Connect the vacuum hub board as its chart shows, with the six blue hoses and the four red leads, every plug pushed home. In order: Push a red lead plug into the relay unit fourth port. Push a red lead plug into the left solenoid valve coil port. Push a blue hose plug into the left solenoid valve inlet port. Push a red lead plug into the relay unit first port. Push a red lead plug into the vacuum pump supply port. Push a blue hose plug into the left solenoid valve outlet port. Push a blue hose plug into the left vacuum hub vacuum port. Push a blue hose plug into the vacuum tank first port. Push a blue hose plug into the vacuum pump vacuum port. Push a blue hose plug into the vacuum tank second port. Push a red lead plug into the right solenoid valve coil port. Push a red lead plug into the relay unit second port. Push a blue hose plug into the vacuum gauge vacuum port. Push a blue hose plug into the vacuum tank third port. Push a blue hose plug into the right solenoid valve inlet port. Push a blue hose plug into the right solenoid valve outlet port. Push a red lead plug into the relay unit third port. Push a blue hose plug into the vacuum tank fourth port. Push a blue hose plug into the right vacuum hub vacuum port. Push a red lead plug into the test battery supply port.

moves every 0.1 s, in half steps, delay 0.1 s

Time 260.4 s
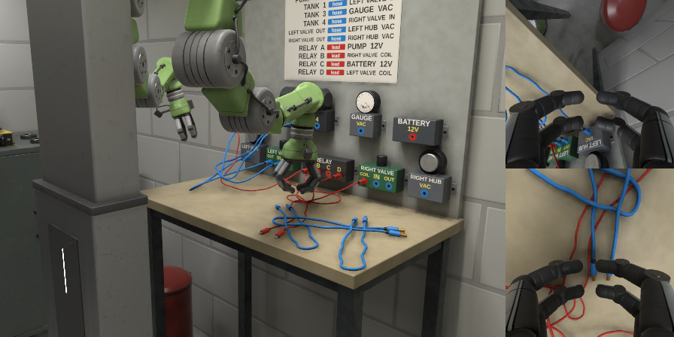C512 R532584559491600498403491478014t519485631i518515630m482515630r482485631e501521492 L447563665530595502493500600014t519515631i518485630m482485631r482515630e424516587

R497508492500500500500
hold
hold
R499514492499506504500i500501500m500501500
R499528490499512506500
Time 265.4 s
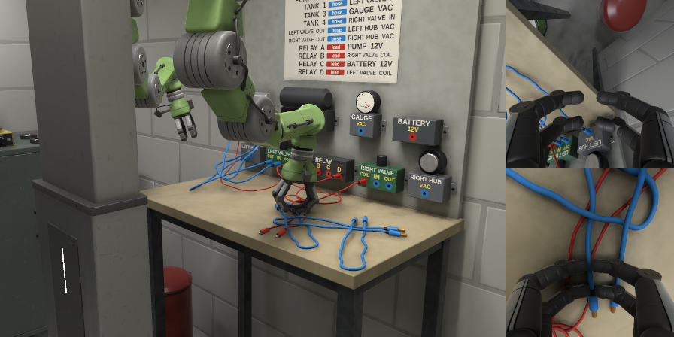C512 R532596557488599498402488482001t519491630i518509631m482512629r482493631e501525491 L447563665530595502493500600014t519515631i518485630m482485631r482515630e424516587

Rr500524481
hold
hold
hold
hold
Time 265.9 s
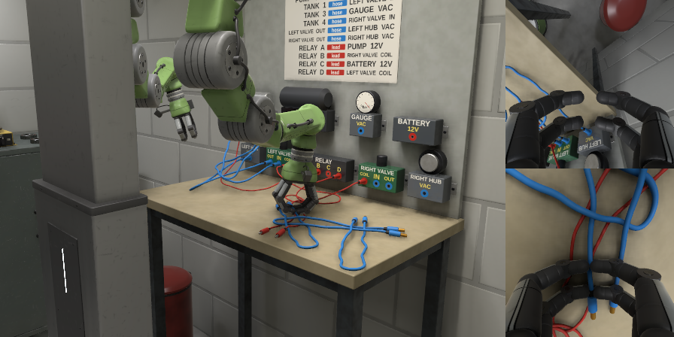C512 R532596557488599497402488482000t519492630i518508630m482511628r482493630e502525491 L447563665530595502493500600014t519515631i518485630m482485631r482515630e424516587

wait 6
R499498496
R499474496
R502446498
R523414503502504498500
R543398504499514496500
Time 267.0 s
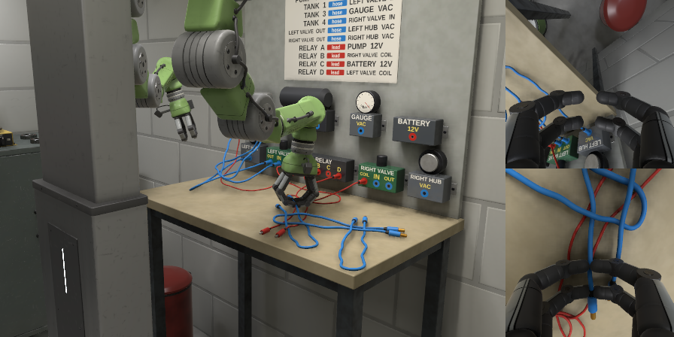C512 R532589557488599497402488482000t519492630i518508631m482511628r482493630e501524491 L447563665530595502493500600014t519515631i518485630m482485631r482515630e424516587

R558396510499540494500m500479487
R558406512499564492500
R556414513499578492500
R552420511497580494500
R552420513497582494500
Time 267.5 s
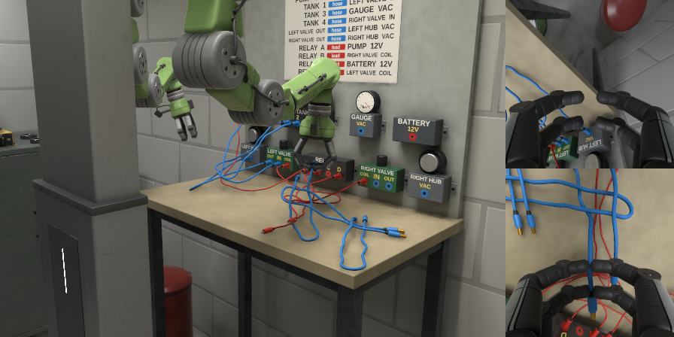C512 R546565560494600502404494529000t519493630i518508631m482511628r482493630e506517495 L447563665530595502493500600014t519515631i518485630m482485631r482515630e424516587

R555418517495578495500
R565418522495560495500
R576424528495538495500
R571454533
R555486535498504498500
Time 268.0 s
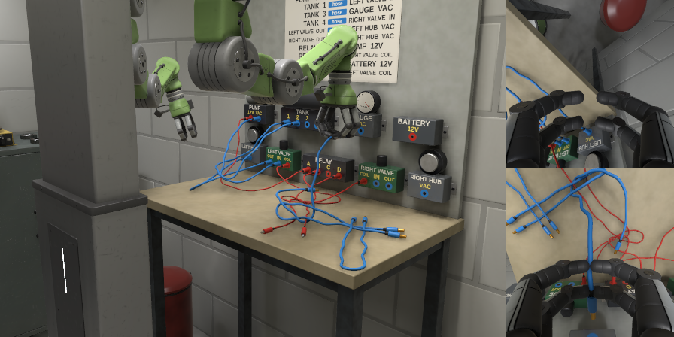C512 R563545567499600500432500573000t519493630i518508631m482511628r482493630e517506507 L447563665530595502493500600014t519515631i518485630m482485631r482515630e424516587

R531502522
hold
hold
R495498495502500500500
R497498496
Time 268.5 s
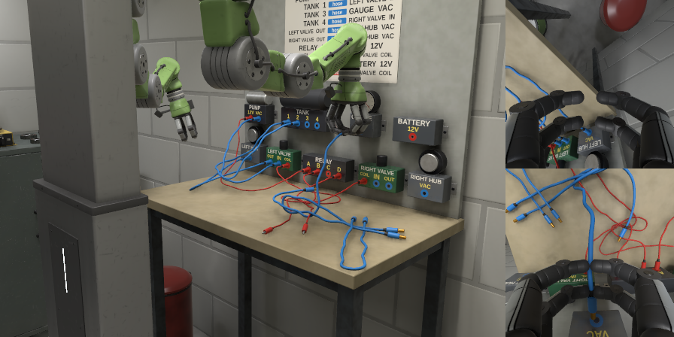C512 R568545571500600499432500573000t519493630i518508631m482511628r482493630e522503513 L447563665530595502493500600014t519515631i518485630m482485631r482515630e424516587

hold
hold
R502502502
R503504506
R501502506
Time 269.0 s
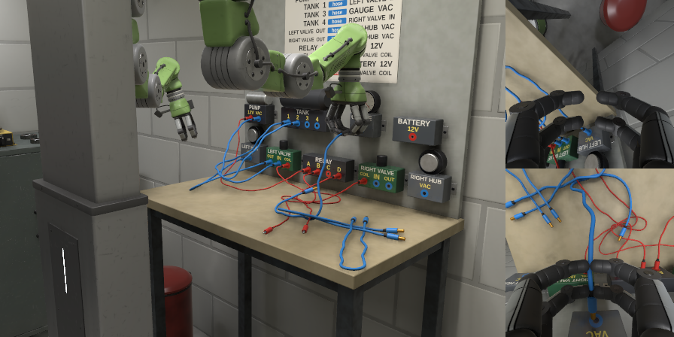C512 R568546572500600500432500574000t519493630i518508631m482511628r482493630e522503513 L447563665530595502493500600014t519515631i518485630m482485631r482515630e424516587

R501500504
hold
hold
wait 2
R499498496500498500500
hold
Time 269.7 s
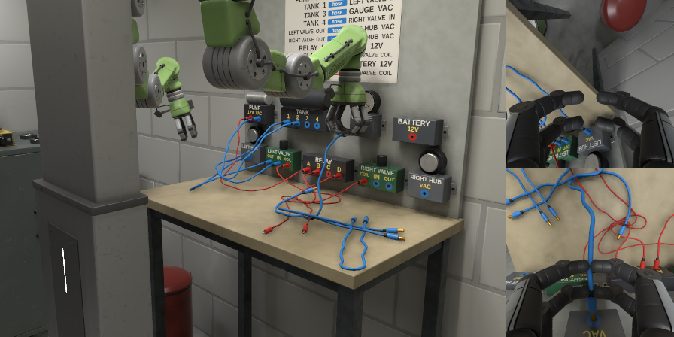C512 R569546573500600500432500573000t519493630i518508631m482511628r482493630e523503514 L447563665530595502493500600014t519515631i518485630m482485631r482515630e424516587

R499498494
hold
hold
hold
R502500500
R504502503
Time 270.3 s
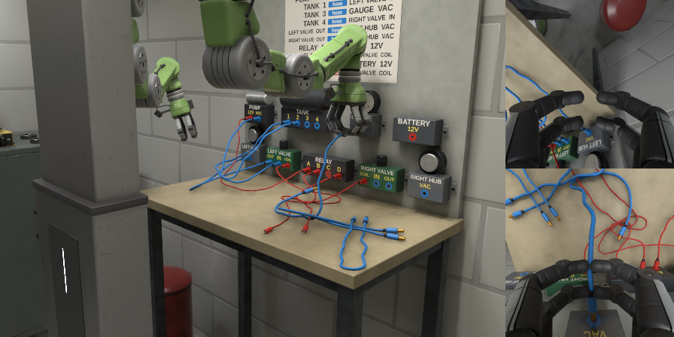C512 R569546573500600500431500573000t519493630i518508631m482511628r482493630e523503514 L447563665530595502493500600014t519515631i518485630m482485631r482515630e424516587

R507500505
R509498507
R511496507e510488511
R509494507502500500500e510488511
Re507494507
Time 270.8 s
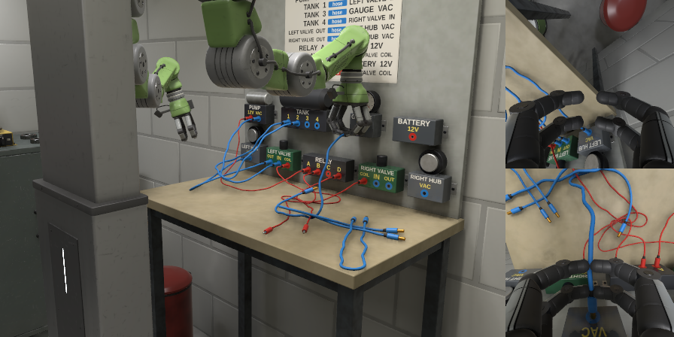C512 R570546575499600499431500573000t519493630i518508631m482511628r482493630e524502516 L447563665530595502493500600014t519515631i518485630m482485631r482515630e424515587

hold
hold
hold
R508494503
R513490506
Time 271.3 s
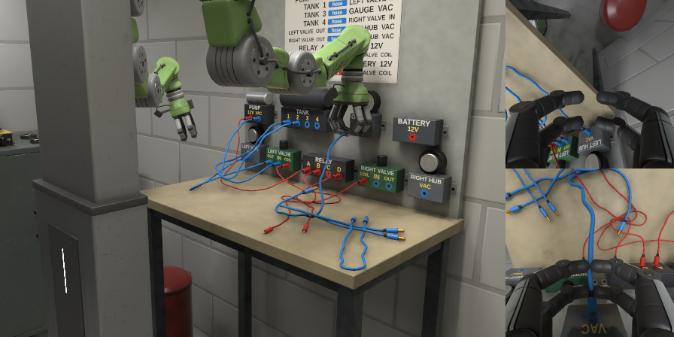C512 R571546576499600500432500573000t519493630i518508631m482511628r482493630e525502516 L447563665530595502493500600014t519515631i518485630m482485631r482515630e424515587

R517490510
R520492512m500479486
R522490515
R527490519
R533488522
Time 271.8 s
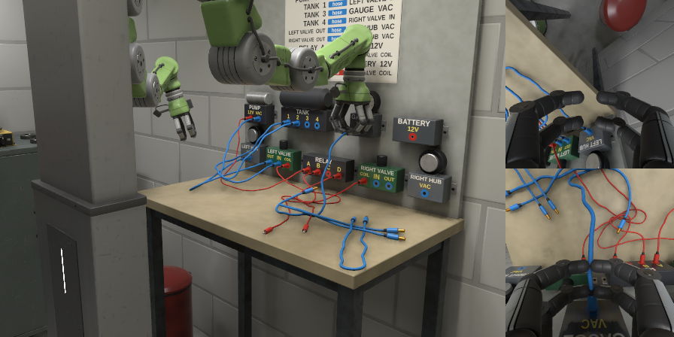C512 R572546577499600500431499573000t519493630i518508631m482511629r482493631e527500518 L446562664530595502493500600014t519515631i518485630m482485631r482515630e424515587

R533490522
R522488513
R513490506m500478485
R504494499
R497496494
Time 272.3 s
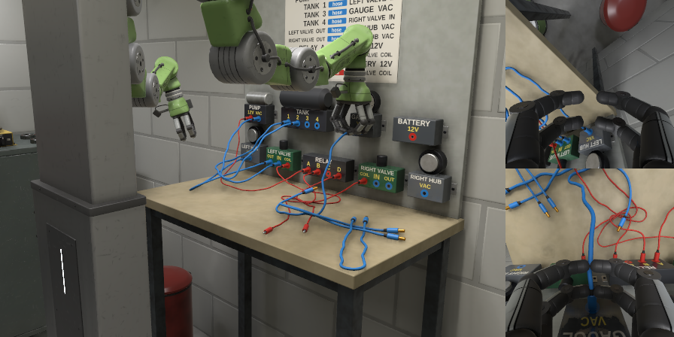C512 R573546577499600500431499573000t519493630i518508631m482511630r482493631e527500519 L447562664530595502493500600014t519515631i518485630m482485631r482515630e424515587

R497496494
hold
hold
hold
R497494496 L516476482500498502500
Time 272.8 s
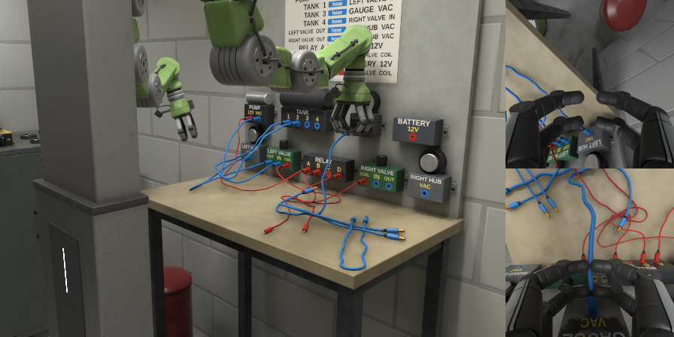C512 R572546577500600500431500573000t519493630i518508631m482511629r482493631e526501518 L447563665530595502493500600014t519515631i518485630m482485631r482515630e425515587

Rt500511492i500481487m500484490r500518487 L534454465
R497492494t500501497i500495495m500495497r500504495 L552432449500496502500
R495486493t500494500i500505500m500503501r500493499 L564422435500496502500
R486468484t500493500i500507500m500504501r500492499 L575424426498496502500
R475452467t500493501i500507501m500504501r500492500 L582436419499496504500
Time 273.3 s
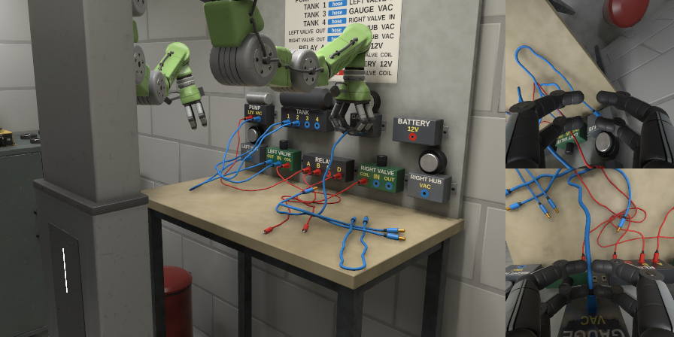C512 R572544577499600500431500573006t519489630i518510630m482512630r482490630e526501517 L459549654528596503490499599014t519515631i518485630m482485631r482515630e428513580

R475462433503492496500t500497501i500504501m500502501r500496501 L590456416499496504500
R485486401507482493500i500501500r500499500 L593474413499496504500
R509514382511476490500t500501500r500501500 L597488410498496502500
R532532379513472490500e466544414 L599494408498496502500
R548542379513472488500e471542419 L597498409498496502500
